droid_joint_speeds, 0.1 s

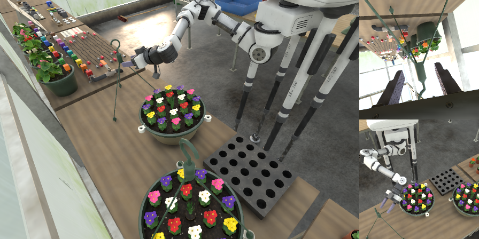R joints 60 114 -93 111 -137 92 -76, 836 -187 1120, 61 -70 -36, 76 65 2, 56. Torso joints 633. Base. Camera 910 635 1557, -23 -64 -73, -92 39 -5

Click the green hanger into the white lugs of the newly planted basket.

[0.02, -0.03, -0.06, -0.22, -0.05, -0.20, -0.12, 0.49, 0.000, 0.000, 0.000, 0.00]
